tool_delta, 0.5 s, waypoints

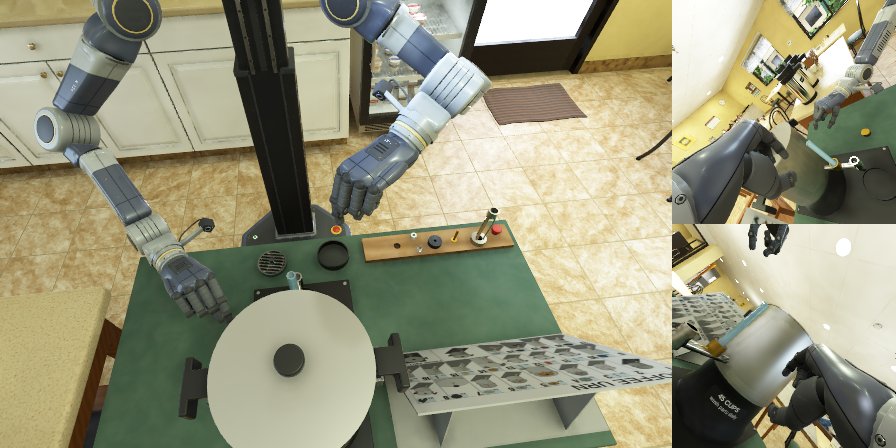R -219 622 242, 48 61 -63, 53 -77 -34, 30, tips 15 15 124, 15 78 125, 7 44 74, -10 40 66, -21 39 59. L 15 443 339, -22 92 -32, 78 36 51, 10, tips 15 -29 124, 15 -65 126, 6 -44 74, -9 -40 66, -22 -39 59. Base. Camera 807, -1 81 59, 100 2 0

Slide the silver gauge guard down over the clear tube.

R500500500500500500499t500501500i500500500m500500500r500500500l500500499 L519697453459508470501t500500500i500500500m500500500r500500500l500500500 B500500500
